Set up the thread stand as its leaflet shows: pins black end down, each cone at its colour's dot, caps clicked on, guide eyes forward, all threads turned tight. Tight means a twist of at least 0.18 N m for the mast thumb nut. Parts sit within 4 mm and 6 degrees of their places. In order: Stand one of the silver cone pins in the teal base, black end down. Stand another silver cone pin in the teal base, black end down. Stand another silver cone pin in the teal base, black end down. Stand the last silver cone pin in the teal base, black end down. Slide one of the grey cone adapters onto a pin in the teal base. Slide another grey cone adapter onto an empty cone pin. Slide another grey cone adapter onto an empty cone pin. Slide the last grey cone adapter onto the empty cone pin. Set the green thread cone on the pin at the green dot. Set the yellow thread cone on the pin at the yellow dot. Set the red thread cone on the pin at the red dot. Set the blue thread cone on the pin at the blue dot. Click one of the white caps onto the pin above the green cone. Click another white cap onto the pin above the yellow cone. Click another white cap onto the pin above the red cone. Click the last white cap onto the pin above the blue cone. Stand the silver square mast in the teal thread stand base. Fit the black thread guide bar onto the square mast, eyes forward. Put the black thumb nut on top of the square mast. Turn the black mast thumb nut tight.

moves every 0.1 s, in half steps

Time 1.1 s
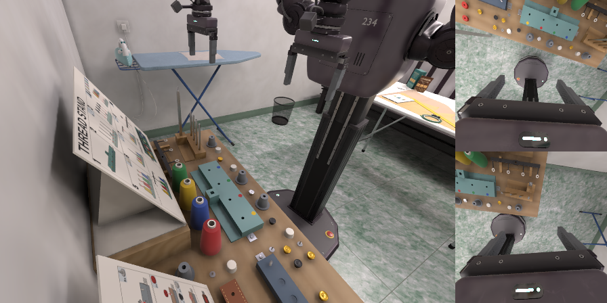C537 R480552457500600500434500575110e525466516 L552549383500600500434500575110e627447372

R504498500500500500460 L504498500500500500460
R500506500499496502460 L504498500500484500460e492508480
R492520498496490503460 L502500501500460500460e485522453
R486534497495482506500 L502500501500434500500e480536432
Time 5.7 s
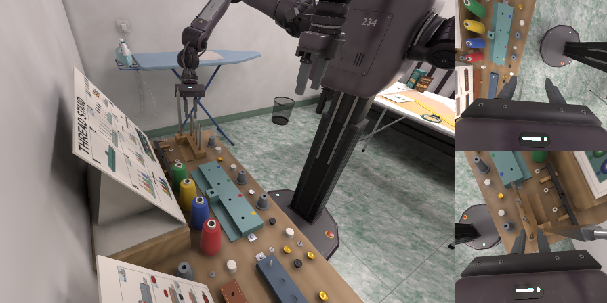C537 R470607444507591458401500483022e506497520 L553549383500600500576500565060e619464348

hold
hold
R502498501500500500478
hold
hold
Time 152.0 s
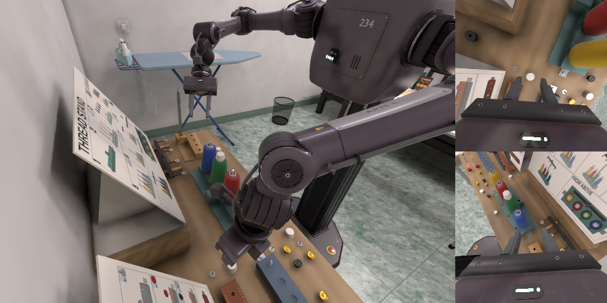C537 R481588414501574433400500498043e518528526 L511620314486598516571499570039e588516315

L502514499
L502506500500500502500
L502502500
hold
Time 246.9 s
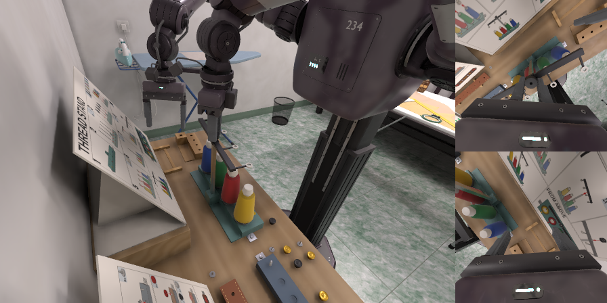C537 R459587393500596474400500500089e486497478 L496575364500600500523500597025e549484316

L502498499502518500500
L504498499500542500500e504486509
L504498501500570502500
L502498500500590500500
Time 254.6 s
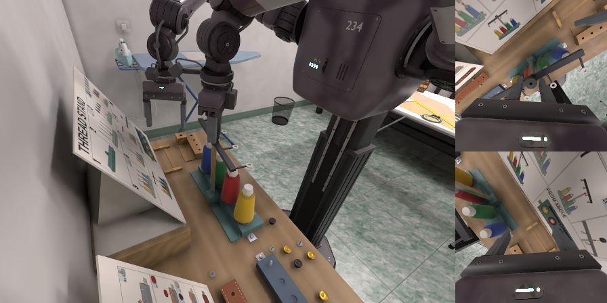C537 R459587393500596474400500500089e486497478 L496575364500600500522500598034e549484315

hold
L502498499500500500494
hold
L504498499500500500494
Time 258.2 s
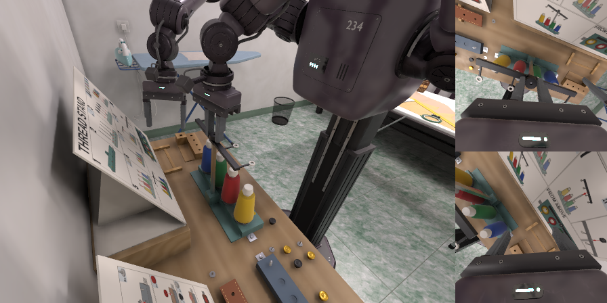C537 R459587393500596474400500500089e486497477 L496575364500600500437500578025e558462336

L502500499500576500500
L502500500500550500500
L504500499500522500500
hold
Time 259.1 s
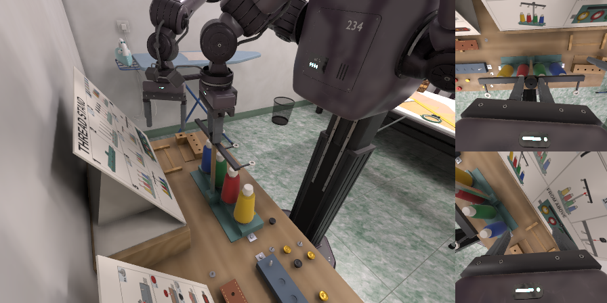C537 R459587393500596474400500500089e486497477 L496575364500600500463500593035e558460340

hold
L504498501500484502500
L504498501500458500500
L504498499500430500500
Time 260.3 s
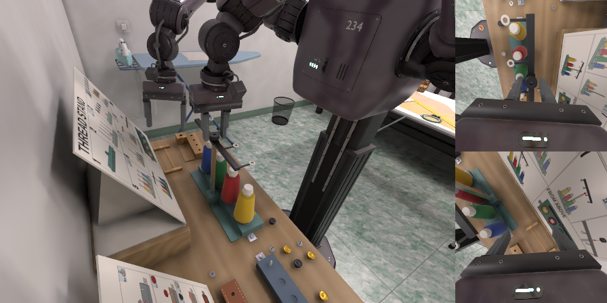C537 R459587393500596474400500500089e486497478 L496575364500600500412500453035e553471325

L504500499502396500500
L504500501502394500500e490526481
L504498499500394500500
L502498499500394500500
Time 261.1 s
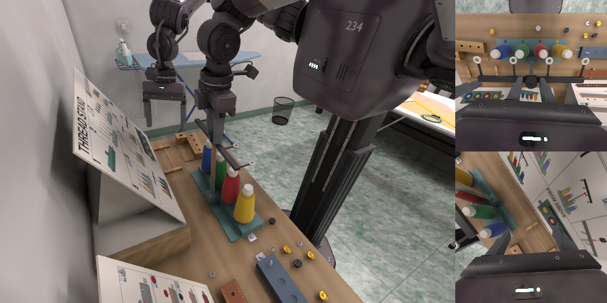C537 R459587393500596474400500500089e486497478 L496575364500600500550500413035e550483316

L502498499500394500500e497502503
L504500499500396500500e497502503
L504500501500394500500e497500503
L502498500500394500500e496504501
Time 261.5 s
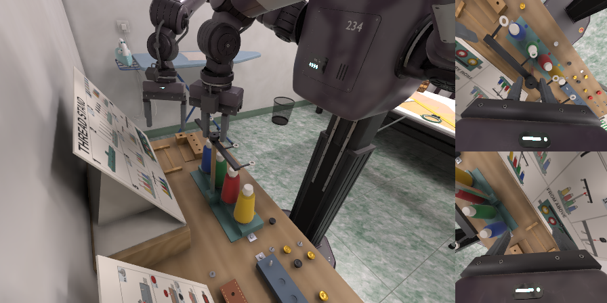C537 R459587393500596474400500500089e486497478 L496575364500600500597500476035e549483316

L502498499500396500500e497502503
L504500499502396500500e498504501
L504498499502394500500e500500502
L504498499500394500500e498504501
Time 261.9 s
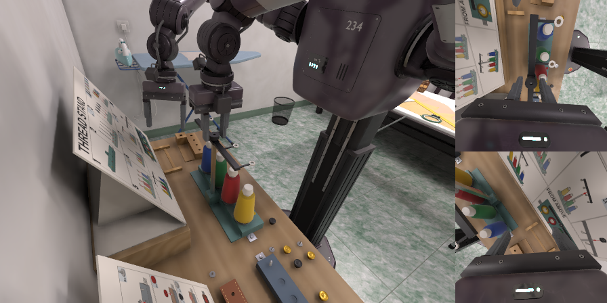C537 R459587393500596474400500500089e486497478 L496575364500600500585500552035e549483316

L504498499500394500500e497502505
L502500500500406500500
L502498500500424500500e497500503
L504500499500450500500e500488508
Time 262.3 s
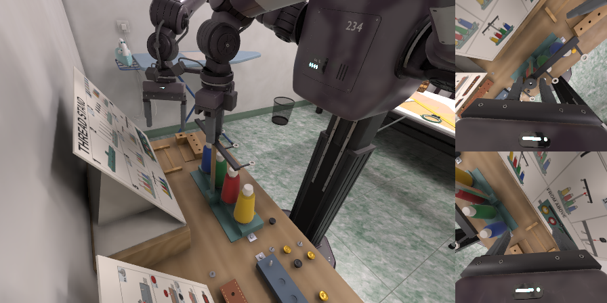C537 R459587393500596474400500500089e486497478 L496575365500600500531500595035e549484316

L504498499500478500500
hold
hold
hold
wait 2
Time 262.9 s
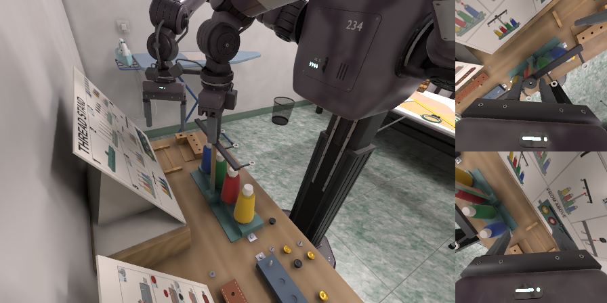C537 R459587393500596474400500500089e486497477 L496575364500600500522500598035e549482317

L503500497
hold
hold
L502498499500500500494
hold
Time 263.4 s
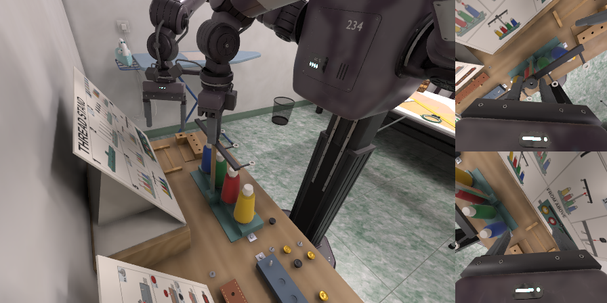C537 R459587393500596474400500500089e486497478 L496575364500600500522500598035e549482316

hold
hold
L504500499502500500494
hold
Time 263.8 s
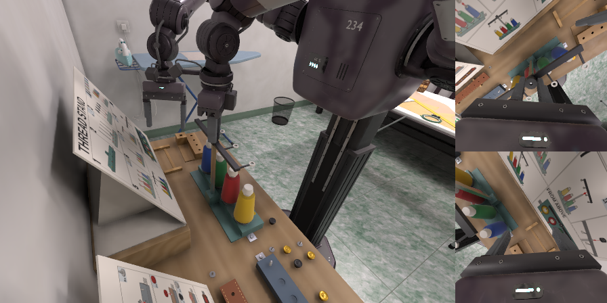C537 R459587393500596474400500500089e486497478 L496575364500600500522500598025e549483316

L504500501500500500494
hold
hold
L502500499500518500500
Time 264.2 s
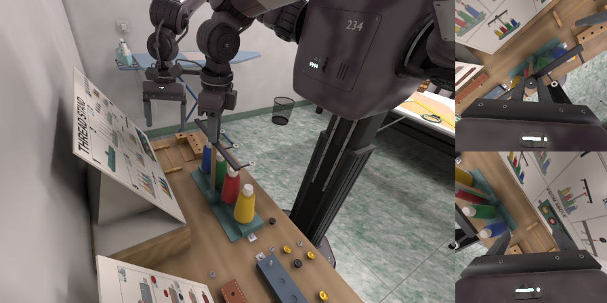C537 R459587393500596474400500500089e486497478 L496575364500600500522500598024e549483316

L502500499500544500500
L504500499500570500500e505482512
L504500499500590500500
L504500499500602500500
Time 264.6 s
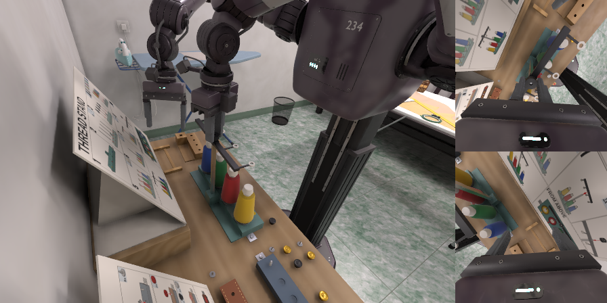C537 R459587393500596474400500500089e486497477 L496575364500600500565500576024e551479318

L504500499500606500500e507474522
L504500499500606500500
L502500499500606500500
L502500499500604500500e506476526
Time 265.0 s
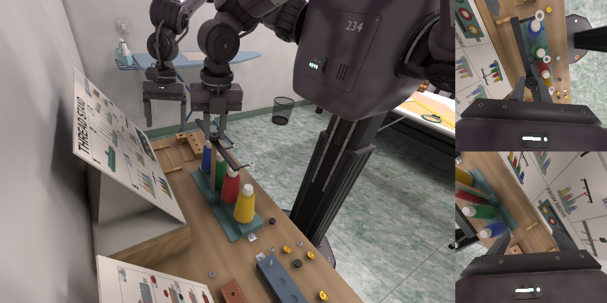C537 R459587393500596474400500500089e486497478 L496575364500600500600500505024e553473322

L502500499500604502500
L504500499500606502500
L502500499498606501500e506476532
L502500499498606501500
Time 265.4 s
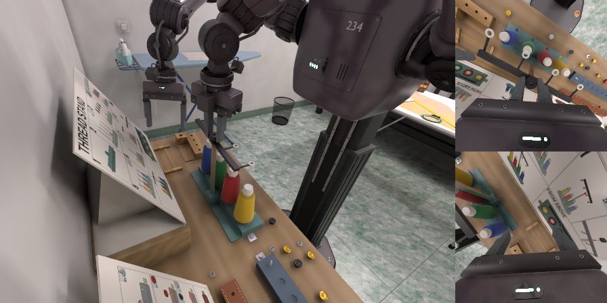C537 R459587393500596474400500500089e486497477 L496576364500600500574500432024e555468328

L502500499500606502500
L502500499500606500500e506482534
L502500499500606500500e502490525
L502500499500604502500e498500508
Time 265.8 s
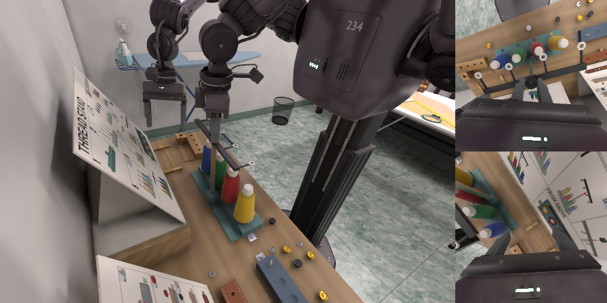C537 R459587393500596474400500500089e486497477 L496576364500600500502500400024e557463334

L502500499500604502500e497502503
L502500499500606502500e495502503
L502500499500606502500e494506500
L502500499500606502500e494506499
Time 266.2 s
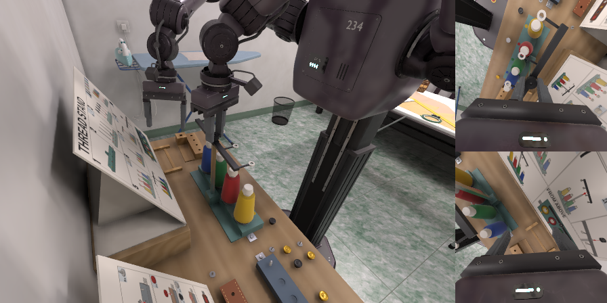C537 R459587393500596474400500500089e486497477 L496576364500600500430500429024e557463334

L502500499500606502500e495504503
L502500499500606502500e495504503
L502500499500604502500e494506500
L502500499500604502500e494506500
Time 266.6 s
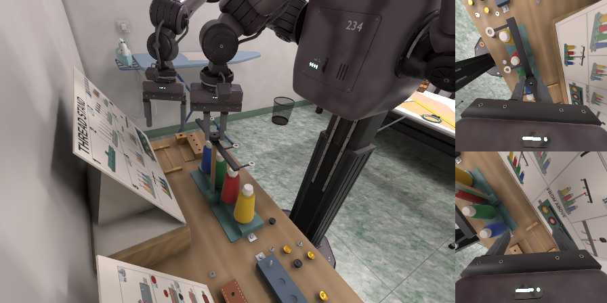C537 R459587393500596474400500500089e486497477 L496576364500600500400500500024e557463334

L502500499500606502500e496502507
L502500499500606502500
L502500500500606502500
L502500500500594502500
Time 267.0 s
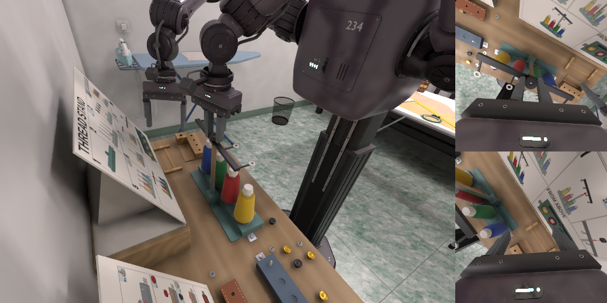C537 R459587393500597474400500500089e486497477 L496576364500600500431500572024e558461338

L502500499500578502500
L502500499500550500500
L502500499500520500500
hold
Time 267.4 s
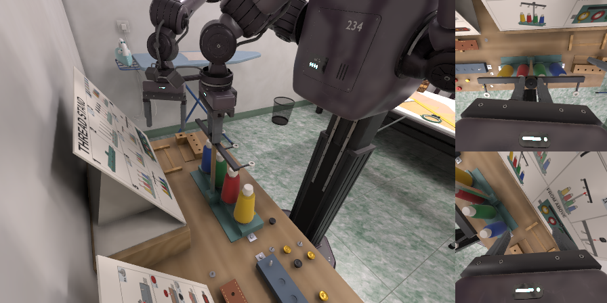C537 R459587393500596474400500500089e486497477 L496576364500600500464500593024e559460342

hold
L504500499500500502510
hold
L502500499500500500500
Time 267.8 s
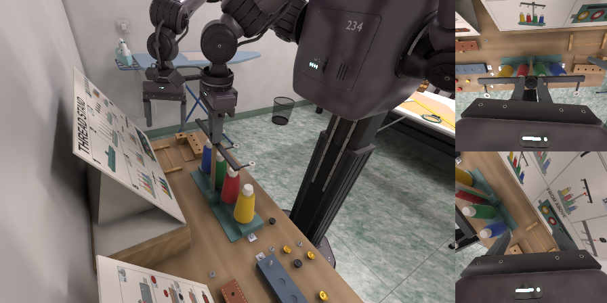C537 R459587393500596474400500500089e486497477 L496576364500600500464500593024e559460342

hold
hold
hold
L504498499500494502500
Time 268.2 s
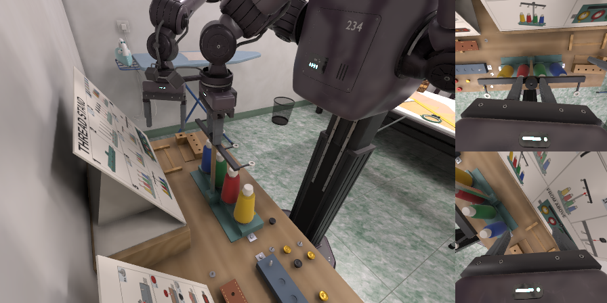C537 R459587393500596474400500500089e486497477 L496576364500600500463500593034e559460342

L504498499500470500500
L502498500500444500500
L502500500500420500500
L502500499500404500500
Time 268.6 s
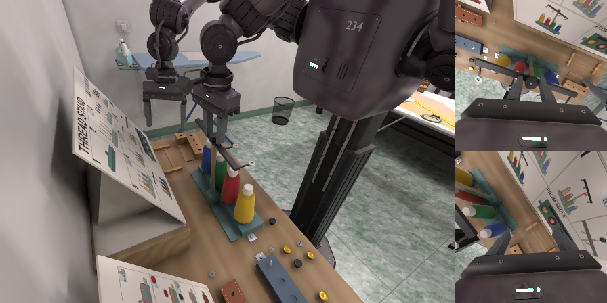C537 R459587393500596474400500500089e486497477 L496576364500600500425500566034e558462338

L502498499500396500500
L504498499500394500500
L504498499500396500500
L504498501500396500500
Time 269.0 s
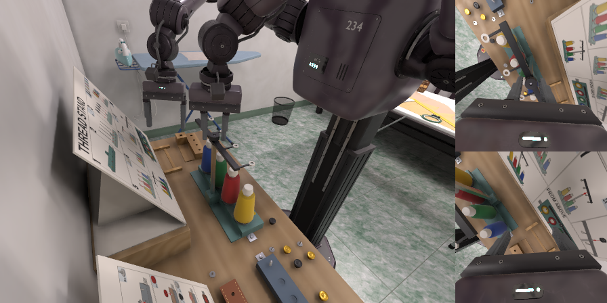C537 R459587393500596474400500500089e486497477 L496576364500600500400500492034e555466330

L502500500500396502500
L502500499500394502500
L504498499500394500500
L504498499502396500500e488526481
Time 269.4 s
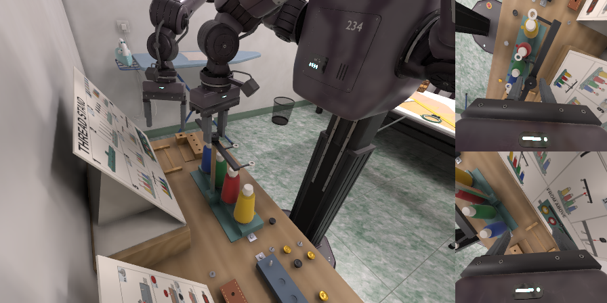C537 R459587393500596474400500500089e486497478 L496576364500600500436500423034e553472324

L502500500500396500500
L504500501500396500500
L504500499500396500500
L502498499500394500500
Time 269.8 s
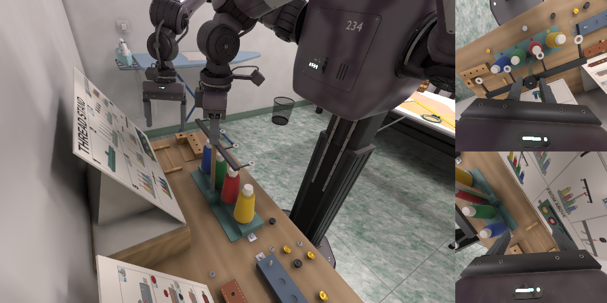C537 R459587393500596474400500500089e486497478 L496576364500600500510500401034e551478319

L502498499500394500500e490524489
L504498501500396500500
L504498501500396500500
L502500499500394500500e495514497
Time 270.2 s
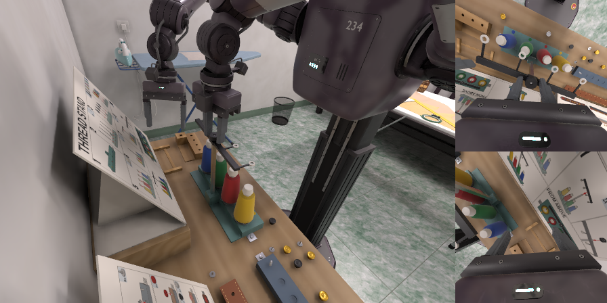C537 R459587393500596474400500500089e486497478 L496576364500600500578500438034e549483316

L502500499500396500500e498504501
L504498499500396500500e497500503
L504498499500394500500e495504503
L504500499500394500500e497500503
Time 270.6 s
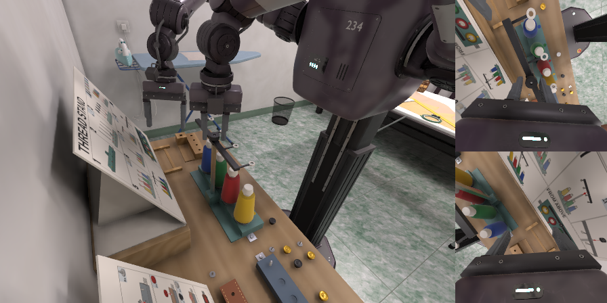C537 R459587393500596474400500500089e486497478 L496576364500600500599500513034e549484316

L504500501500396500500e498504501
L502498500500396500500e497502503
L502498499500394500500e498504501
L502498499500400500500e500498502
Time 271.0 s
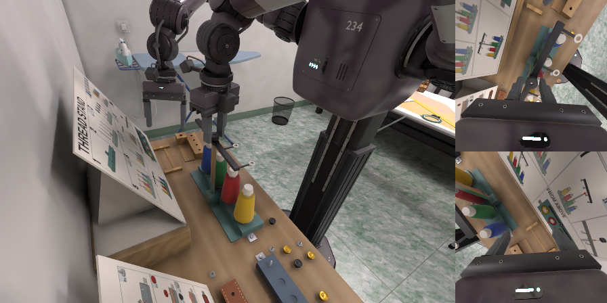C537 R459587393500596474400500500089e486497478 L496576364500600500560500580034e549484316

L504500499500414500500e500498502
L504498499500436500500
L504500499500466500500
hold
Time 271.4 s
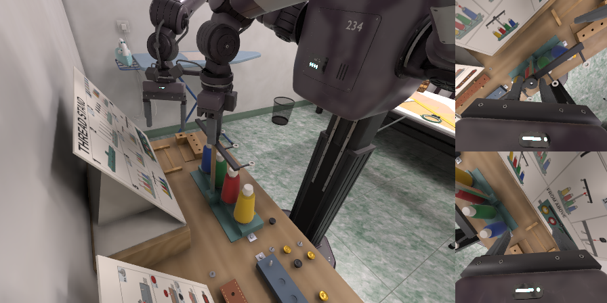C537 R459587393500596474400500500089e486497478 L496576364500600500525500597034e549484316

L502498499
hold
L504498501500500500466
hold
hold
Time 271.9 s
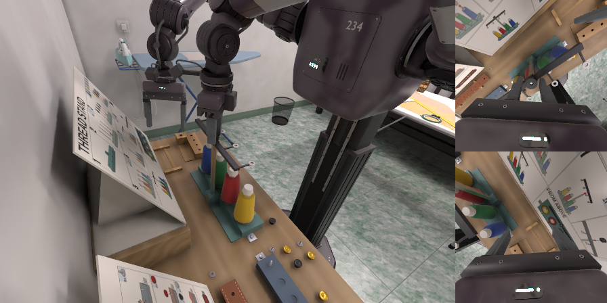C537 R459587393500596474400500500089e486497478 L496576364500600500525500597034e549484316

hold
hold
L502498499
L502498499501506502500
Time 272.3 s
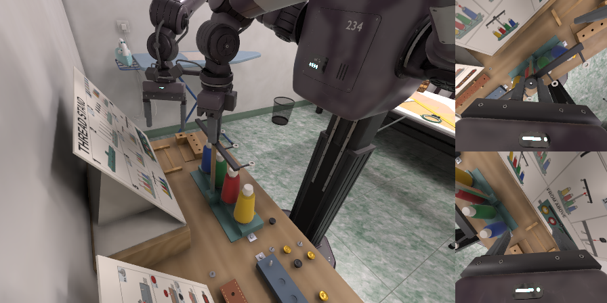C537 R459587393500596474400500500089e486497478 L496576364500600500526500597024e549484316

L502498499501530502500
L502498499500558500500e503482513
L502498500500584500500
L504498501500600502500
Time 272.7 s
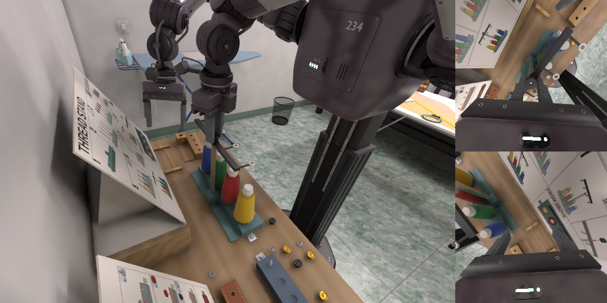C537 R459587393500597474400500500089e486497478 L496576364500600500562500579024e550481317

L504498499500608502500e505474520
L502498499500610500500
L502498499500610500500
L504500499500608502500e508474525
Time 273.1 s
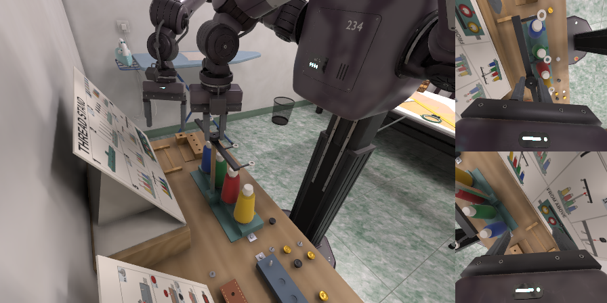C537 R459587393500596474400500500089e486497478 L496576364500600500600500508024e552476321

L504500499500608502500
L502500499500610502500
L502500499500610502500e507476531
L502500499500608502500
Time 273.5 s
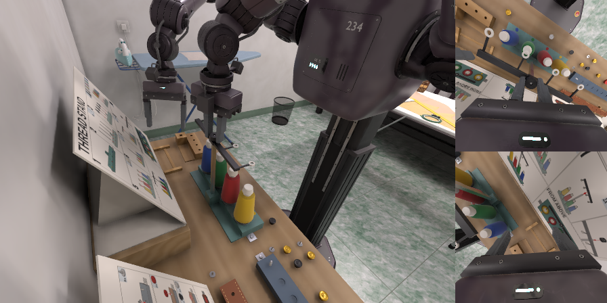C537 R459587393500596474400500500089e486497478 L496576364500600501574500432024e554469326

L502500499500610502500
L502500499500606502500
L502500499500588502500e505482530
L502500499500570502500
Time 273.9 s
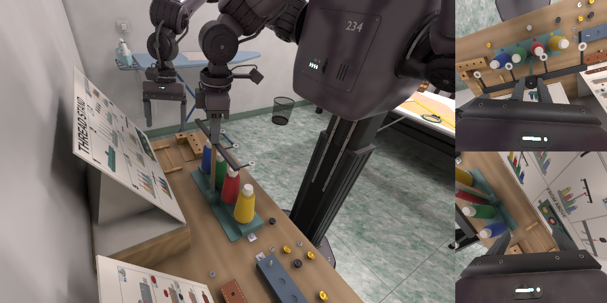C537 R459587393500596474400500500089e486497477 L496576364500600500507500400024e556464333

L502500499500558502500
L502498499500550502500e495504503
L502498499500548502500
L502498499500548500500e494506499
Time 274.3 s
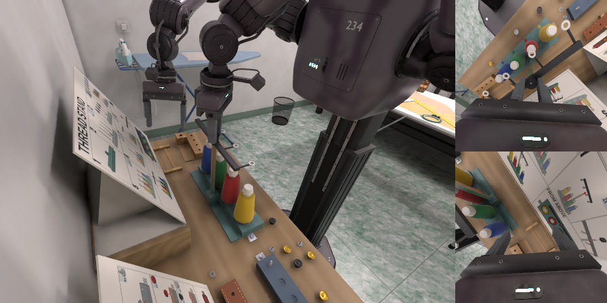C537 R459587393500596474400500500089e486497477 L496576364500600500466500406024e557463334

L502498499500546500500e493508496
L502498499500546502500
L502498499500548502500e498500508
L502498499498548501500e496506501
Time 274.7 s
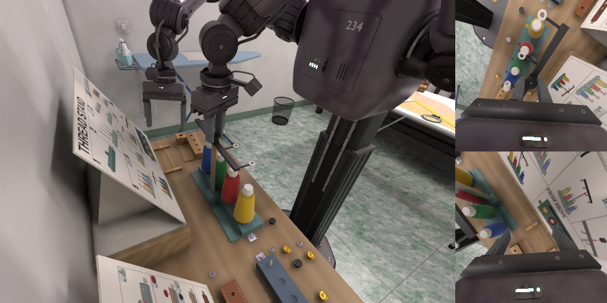C537 R459587393500596474400500500089e486497477 L496576364500600501435500424024e557463334

L502498499500548502500
L502498499500548500500e496504501
L502498499500548500500
L502498499500548500500
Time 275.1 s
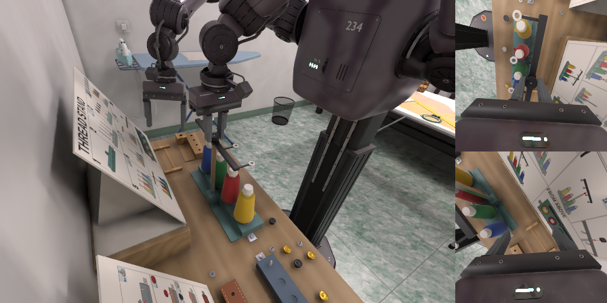C537 R459587393500596474400500500089e486497477 L496576364500600500413500451024e557464334

L502498499500550502500e497502503
L502498499500550502500e493506494
L502498499500550500500
L502498499500550500500
